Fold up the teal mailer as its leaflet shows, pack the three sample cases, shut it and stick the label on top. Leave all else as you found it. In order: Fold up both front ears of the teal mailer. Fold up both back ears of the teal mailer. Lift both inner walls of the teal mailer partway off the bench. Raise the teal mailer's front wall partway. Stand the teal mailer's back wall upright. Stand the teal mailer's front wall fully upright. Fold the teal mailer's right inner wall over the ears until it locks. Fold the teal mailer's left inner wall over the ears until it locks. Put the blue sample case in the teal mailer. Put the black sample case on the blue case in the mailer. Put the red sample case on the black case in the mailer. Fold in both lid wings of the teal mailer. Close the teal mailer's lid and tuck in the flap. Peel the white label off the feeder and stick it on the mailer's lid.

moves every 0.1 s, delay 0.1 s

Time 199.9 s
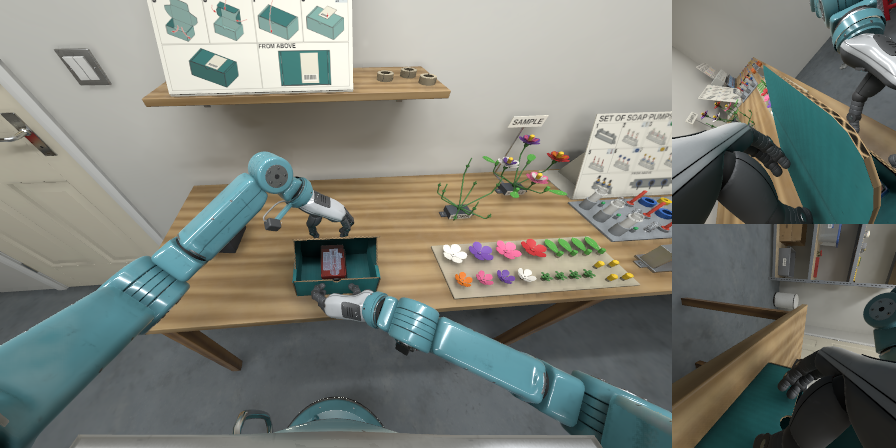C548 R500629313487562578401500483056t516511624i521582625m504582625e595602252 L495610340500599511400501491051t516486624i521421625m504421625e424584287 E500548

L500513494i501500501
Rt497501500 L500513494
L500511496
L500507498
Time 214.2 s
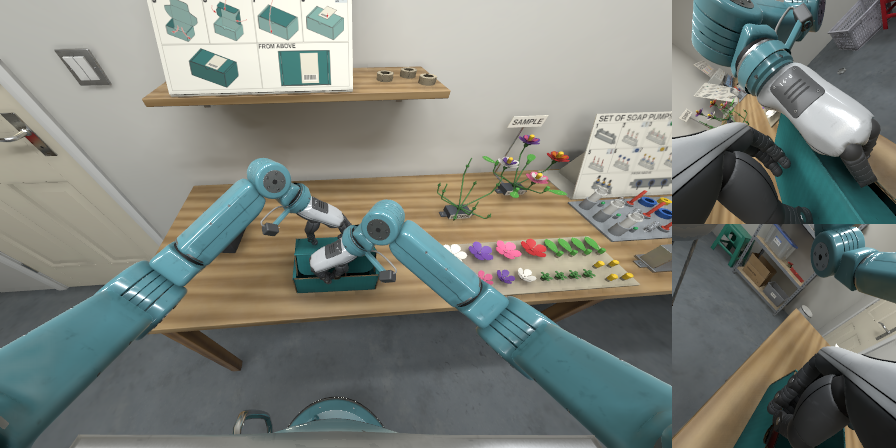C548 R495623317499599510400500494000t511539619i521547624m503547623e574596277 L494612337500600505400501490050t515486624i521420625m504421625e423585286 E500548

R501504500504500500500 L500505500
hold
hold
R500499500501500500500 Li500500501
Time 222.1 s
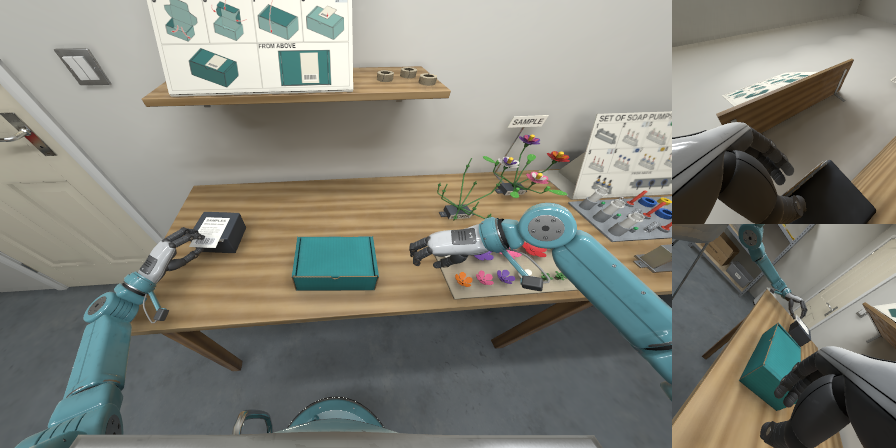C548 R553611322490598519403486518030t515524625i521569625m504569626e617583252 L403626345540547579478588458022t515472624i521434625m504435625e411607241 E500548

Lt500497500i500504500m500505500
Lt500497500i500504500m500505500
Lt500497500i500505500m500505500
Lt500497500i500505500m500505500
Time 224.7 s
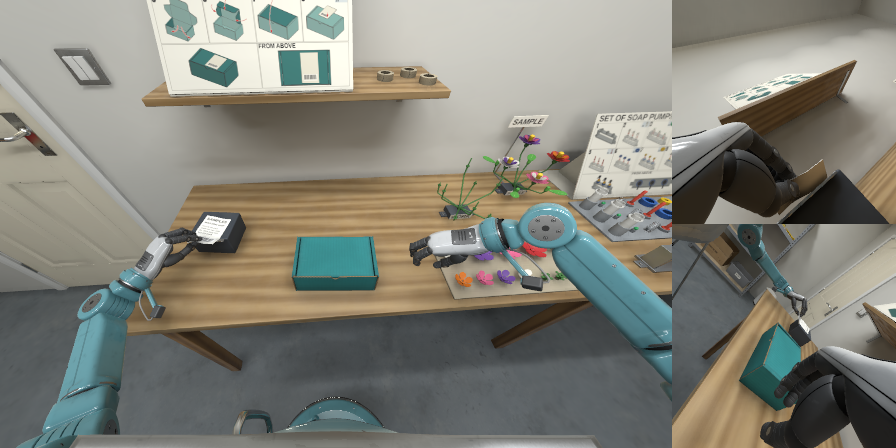C548 R553611322489598519403486518030t515524625i521569625m504569626e617583252 L402620344540547579478588458000t516457622i521449625m505453623e411607239 E500548

L498470497t504470483i498525485m500510495e490497487
L497467496e488495486
L496461492e486494485
L494455489m501507495e484492484
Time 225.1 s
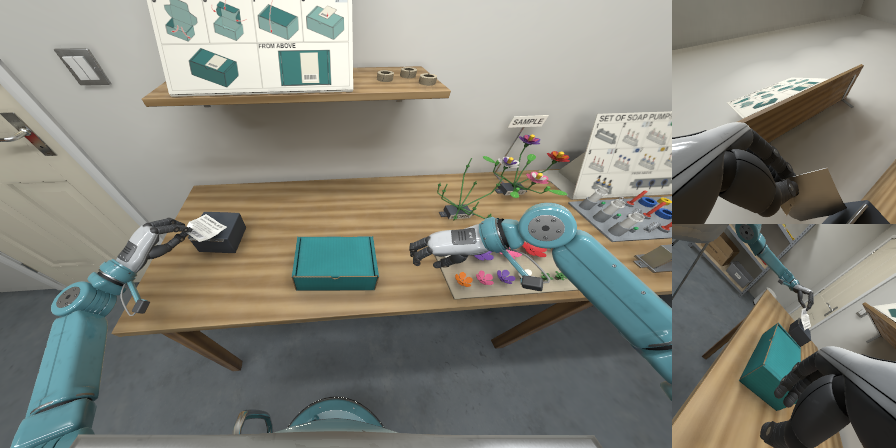C548 R553611322490598519403486518030t515524625i521569625m504569626e617583252 L401606342540547579478588458000t516457622i521449625m504454623e406606233 E500548

L494452488e481490484
L495455489e481489487
L497471493t504471483i498526485m502505497
hold
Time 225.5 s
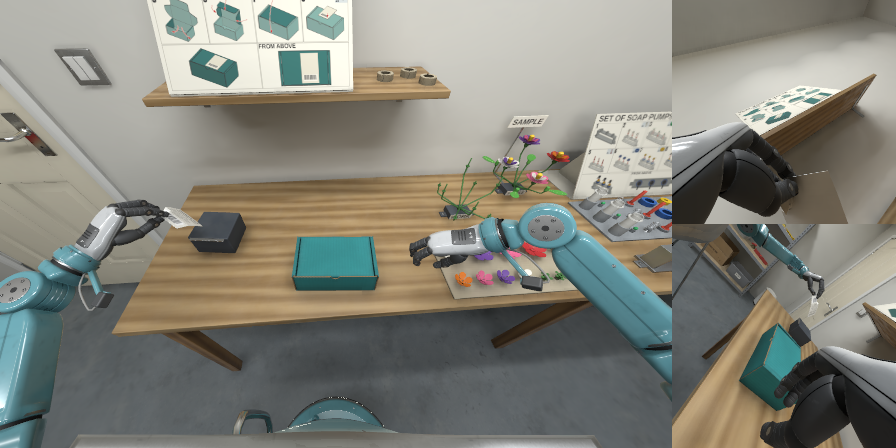C548 R553611322489598519403486518030t515524625i521569625m504569626e617583252 L399589338540547578478588458000t516456622i521449625m503455622e398601228 E500548

hold
hold
hold
hold
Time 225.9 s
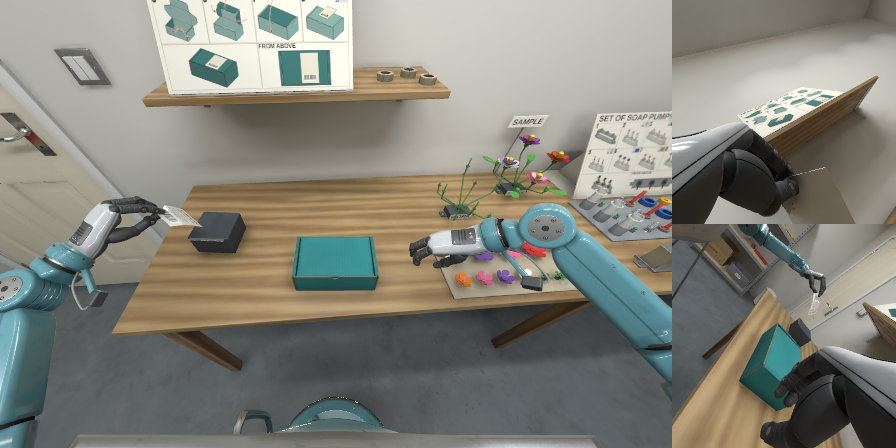C548 R553611322490598519403486518030t515524625i521569625m504569626e617583252 L399588338540547579478588458000t517456622i521449625m505454623e399601228 E500548

Le495496497
Le489492494
R498500504500499500500 L504500500t502471483i497527484m500507496e489492492
R490499519498498498500 L521500498500499500500e498498489
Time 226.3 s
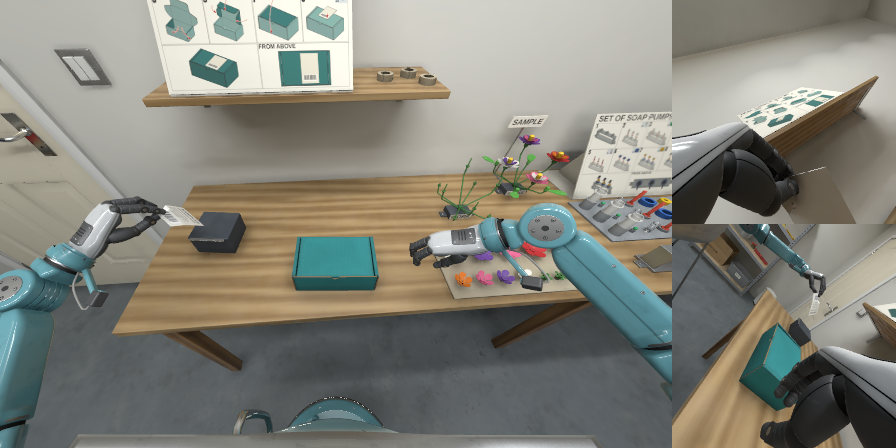C548 R553611322489598519402486517030t515524625i521569625m504569626e617584252 L400588338540547579479588458000t517456622i521449625m506454623e395599226 E500548

R482497534496496497500 L539500497e506503487
R477495542496496497500 L547501497e510505487
R476495543496496497500 L548500496e508505489
R476495543495496496500 L548500495e506503491
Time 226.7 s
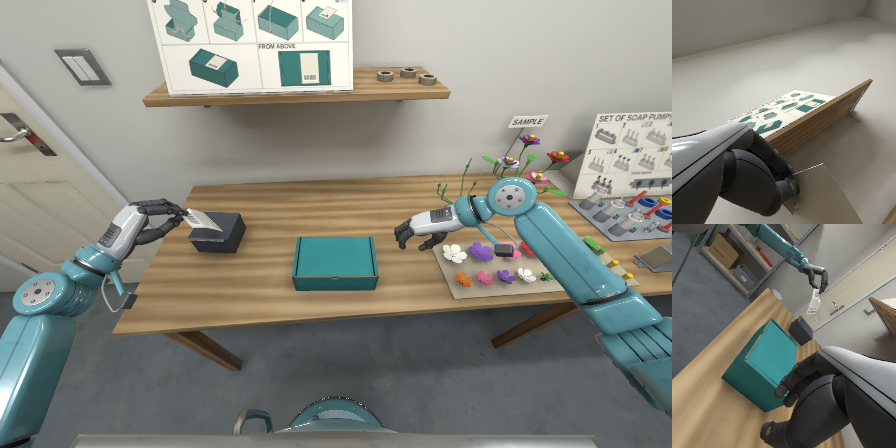C548 R544610338492599513401491512030t515524625i521569625m504569626e604584272 L417589337539547579479588458000t518456622i522449625m507454623e398601221 E500548

R477496543495495496500 L548500496500499500500e502501494
R477495543496495497500 L547500496e497497497
R478496542496496497500 L547500496e486491503
R479496539497497497500 L544499497
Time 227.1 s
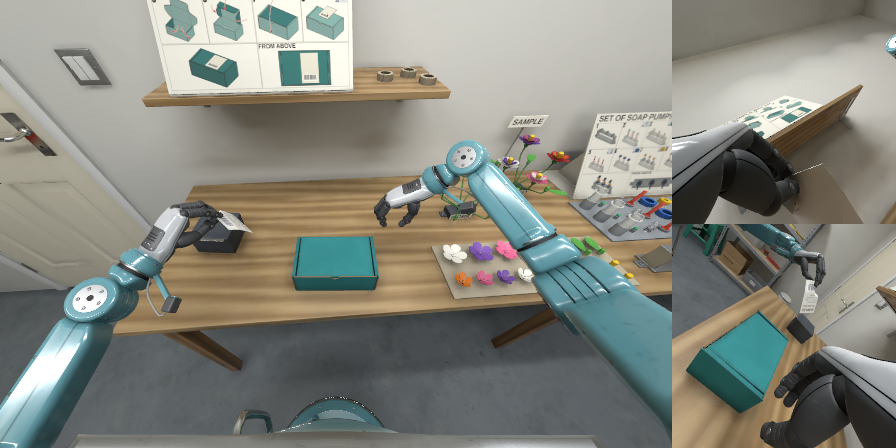C548 R535608355497600505400496505030t515524625i521569625m504569626e586575291 L437589335538547579479588458000t518456622i522449625m507454623e396599219 E500548

R481497536497497497500 L541498497501500499500e458466526
R486498526498498497500 L541499496e469471533
L543501496500499500500e489489533
L546501496e505504530
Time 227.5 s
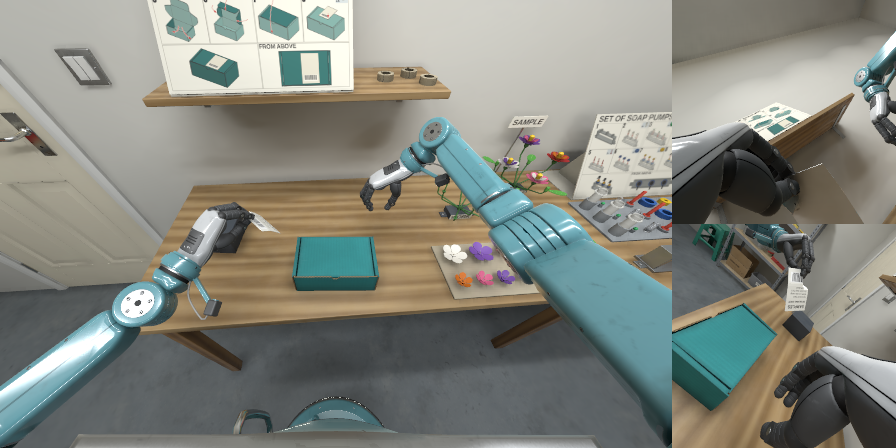C548 R529607365500600501400500502030t515524625i521569625m504569626e572564300 L455589334538546580480589458000t518456622i522449625m507454623e384589231 E500548

R502501500501500500500 L548501496e516513527
R500500501 L548500496499500500500e523518524
L548500496e529521522
L549500495
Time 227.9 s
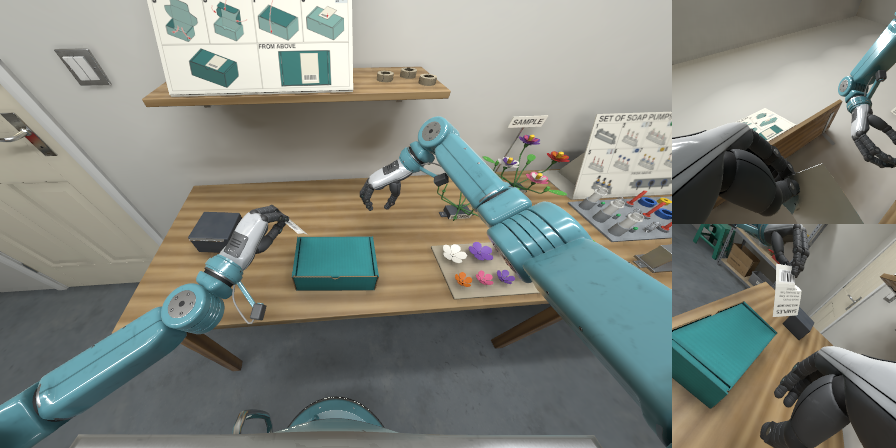C548 R529607366500600502400500502030t515524625i521569625m504569626e572564300 L475589333537547580481588457000t518456622i522449625m507454623e393596242 E500548

L548500496500500500500
L548501496e541522514
L547502496500500500500e546522508
L540512497
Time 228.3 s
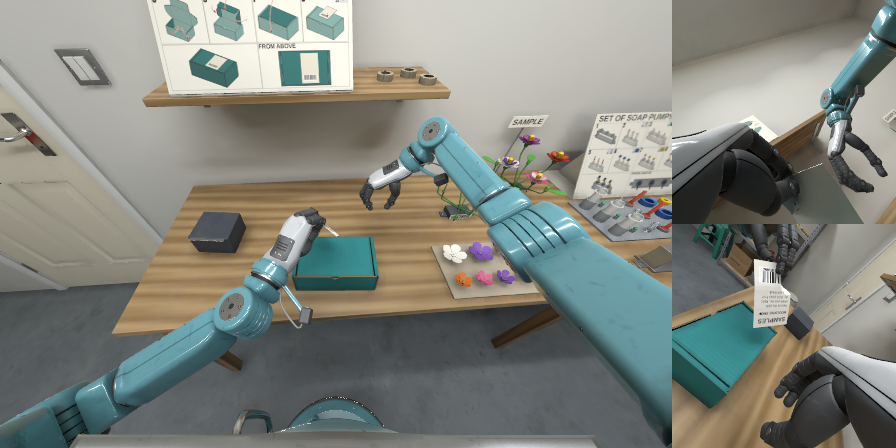C548 R529607365500600502400500502030t515524625i521569625m504569626e572564300 L495589331537547580481588457000t518456622i522449625m507454623e410605248 E500548

L528525498500499500500
L515526498t500472483i496527483m498506496
L506514498
L501504500500501500500
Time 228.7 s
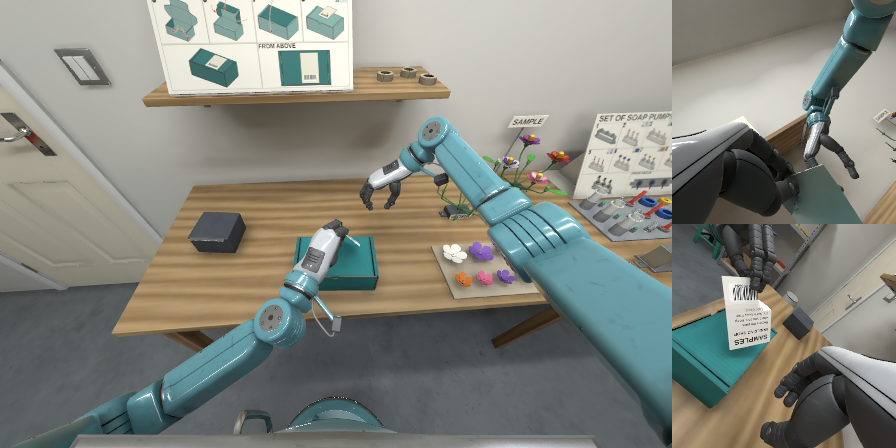C548 R529607366500600502400500502030t515524625i521569625m504569626e572564300 L503597330536547581481588457000t517456622i522449625m505454623e419609244 E500548

Lt501472484m499505498
hold
L500500500500499499500
L499501501500493495500m501503498
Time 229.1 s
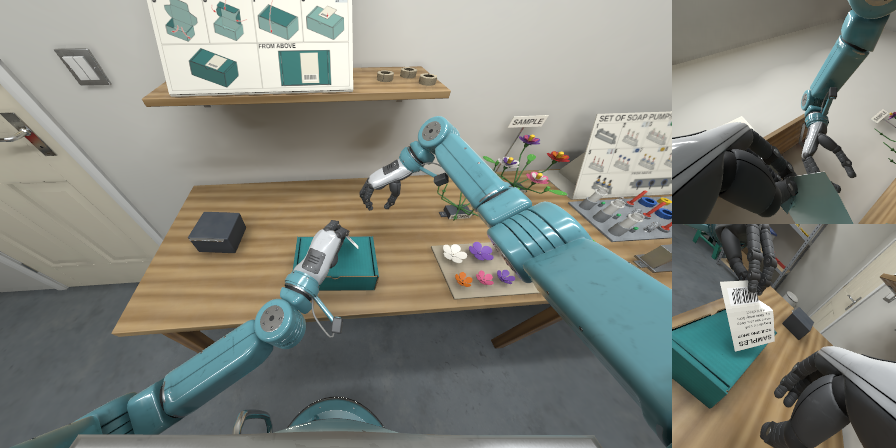C548 R529607366500600502400500502030t515524625i521569625m504569626e572564300 L503597330537546581482589457000t515456621i522450624m503454623e419609244 E500548

L499501502500487491500
L500501502500484489500
L500501503500484488500t503473485m501506497
L499502503500484488500
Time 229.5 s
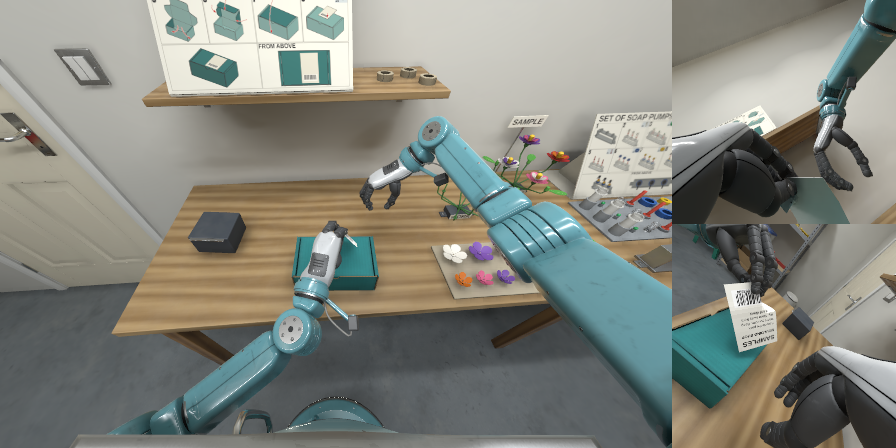C548 R529607366500600502400500502030t515524625i521569625m504569626e572564300 L502598332526542587504590456000t515455621i522450624m504453624e431613238 E500548

L499502503500484488500
L500501503500484488500
L500501503500484488500
L500501503500484489500e528497504
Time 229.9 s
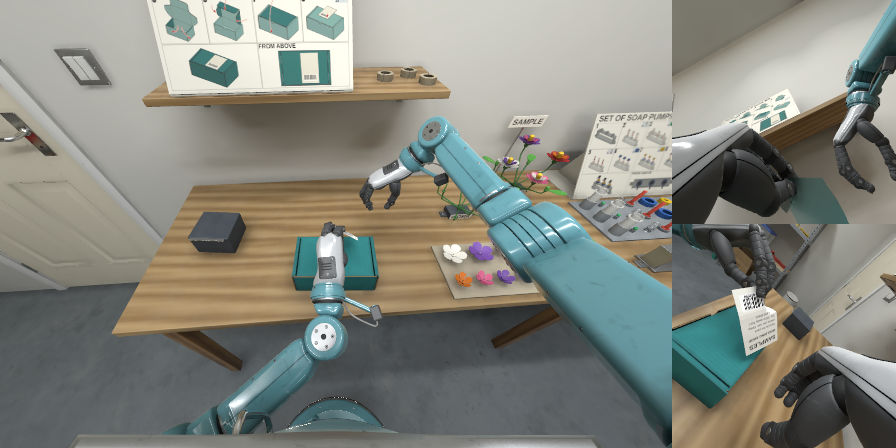C548 R529607366500600502400500502030t515524625i521569625m504569626e572564300 L501598333512538592529587460000t514455621i522450624m503453624e445613236 E500548

L500501503500486490500e521496512
L500501502500492494500
L500501501500497498500
L500500500
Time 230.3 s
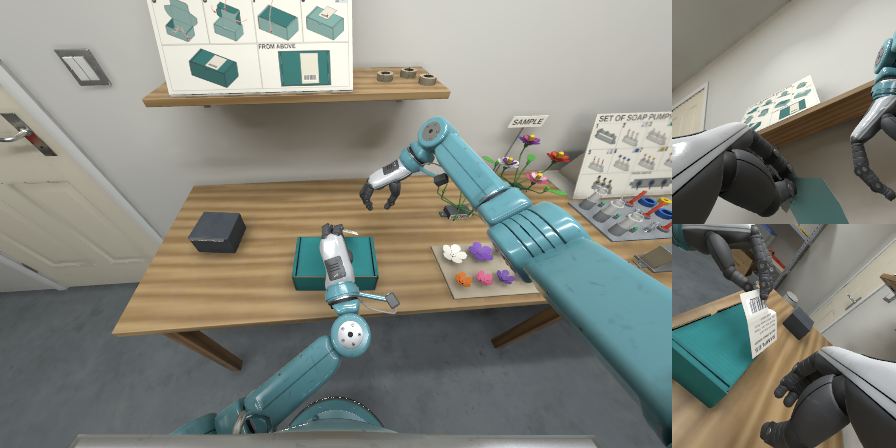C548 R529607366500600502400500502030t515524625i521569625m504569626e572564300 L501599334504537593542584465000t514455621i522450624m503453624e450613239 E500548

hold
Lt504474485i496527482
Le493500510
Le485498524
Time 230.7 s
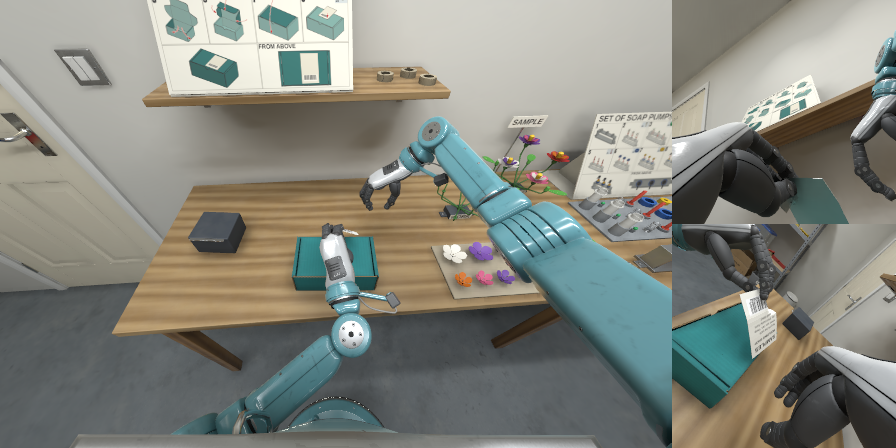C548 R529607366500600502400500502030t515524625i521569625m504569626e572564300 L501599334504537593542584465000t514455621i522450624m503453624e449612240 E500548

Le481495533
Le481492536
Le484490537
Le486487537
